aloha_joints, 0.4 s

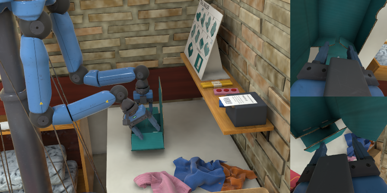R joints -17 -12 114 -9 -72 -65, 460 -135 128, 52 0 -85, 85 -13 52, 78. L joints -13 3 96 0 -99 -78, 444 133 81, 1 0 -100, -100 0 -1, 56. Torso joints 745. Base. Camera 445 -1567 946, 0 91 -41, 100 -3 -6
[-0.220, 0.049, 1.683, -0.001, -1.729, -1.353, 0.60, -0.299, -0.213, 1.995, -0.161, -1.259, -1.134, 0.83, 0.745, 0.000, 0.000, 0.000]

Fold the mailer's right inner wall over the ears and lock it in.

[-0.215, 0.042, 1.646, 0.000, -1.689, -1.355, 0.61, -0.439, -0.163, 1.945, -0.210, -1.272, -0.991, 0.83, 0.744, 0.000, 0.000, 0.000]
